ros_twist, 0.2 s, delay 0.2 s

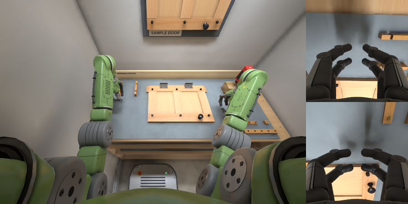R 473 -450 73, 0 0 -100, -100 0 0, 19, tips 19 -19 131, 18 16 131, -18 16 131, -18 -16 131. L 535 218 103, 0 0 -100, 100 0 0, 22, tips 19 19 146, 18 -19 147, -18 -20 147, -18 20 146. Base. Head 0 56. Camera 105 -1 688, 56 0 -83, 0 -100 0

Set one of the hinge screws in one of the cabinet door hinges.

right_twist: {linear: {x: -0.109, y: -0.086, z: -0.028}, angular: {x: 0.00, y: 0.00, z: 0.00}}
right_gripper: {position: 0.015}
right_thumb: {thumb_x: 0.000, thumb_y: 0.001, thumb_z: 0.000}
right_index: {index_x: 0.000, index_y: -0.002, index_z: 0.006}
right_middle: {middle_x: 0.000, middle_y: -0.002, middle_z: 0.006}
right_ring: {ring_x: 0.000, ring_y: 0.002, ring_z: 0.006}
left_twist: {linear: {x: 0.000, y: 0.000, z: 0.000}, angular: {x: 0.00, y: 0.00, z: 0.00}}
left_gripper: {position: 0.023}
left_thumb: {thumb_x: 0.000, thumb_y: 0.000, thumb_z: 0.000}
left_index: {index_x: 0.000, index_y: 0.000, index_z: 0.000}
left_middle: {middle_x: 0.000, middle_y: 0.000, middle_z: 0.000}
left_ring: {ring_x: 0.000, ring_y: 0.000, ring_z: 0.000}
cmd_vel: {linear: {x: 0.000, y: 0.000}, angular: {z: 0.00}}
head: {pan: 0.00, tilt: 0.00}
